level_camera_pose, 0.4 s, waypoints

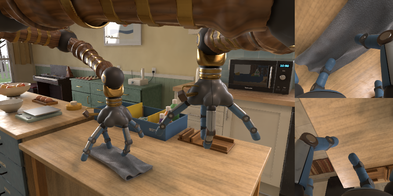R 172 259 588, 0 100 0, 13 0 99, 40, tips 0 -30 179, 138 0 162, 0 29 179, -139 0 161. L -125 386 780, 0 100 0, -72 0 70, 69, tips 0 45 179, 139 0 161, 0 -44 179, -139 0 161. Base. Camera 437, 0 23 97, 100 0 0
R543565397500600500513500599040t500500500i500500500m500500500r500500500 L469596445500600500428500570069t500500500i500500500m500500500r500500500 B500500500

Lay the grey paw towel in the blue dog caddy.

Ri501500500 L469602445501600500428501570070
